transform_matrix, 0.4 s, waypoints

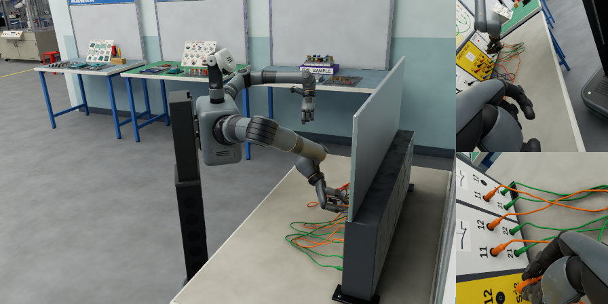R 455 -471 127, 84 -48 -26, -51 -50 -70, 0, tips 16 37 123, 24 58 127, 6 43 122, -14 43 56. L 526 275 191, 0 0 -100, 28 96 0, 14, tips 17 -25 108, 26 -68 109, 6 -44 75, -13 -41 66. Base. Camera -91 -1742 921, 9 92 -39, 99 -12 -6
right matrix: -0.212 -0.505 0.837 0.455 -0.717 -0.501 -0.484 -0.471 0.664 -0.702 -0.256 0.127; gripper: 0.000; thumb: 0.016 0.037 0.123; index: 0.024 0.058 0.127; middle: 0.006 0.043 0.122; ring: -0.014 0.043 0.056
left matrix: -0.959 0.285 -0.004 0.526 0.285 0.959 0.003 0.275 0.004 0.001 -1.000 0.191; gripper: 0.014; thumb: 0.017 -0.025 0.108; index: 0.026 -0.068 0.109; middle: 0.006 -0.044 0.075; ring: -0.013 -0.041 0.066
base: 0.000 0.000 0.000

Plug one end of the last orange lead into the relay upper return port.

right matrix: -0.248 -0.511 0.823 0.462 -0.697 -0.496 -0.518 -0.473 0.673 -0.702 -0.233 0.126; thumb: 0.019 0.060 0.114; index: 0.022 0.038 0.120; middle: 0.006 0.036 0.118; ring: -0.013 0.043 0.056
left matrix: -0.959 0.285 -0.004 0.526 0.285 0.959 0.002 0.275 0.004 0.001 -1.000 0.191; index: 0.025 -0.068 0.109; middle: 0.006 -0.043 0.075
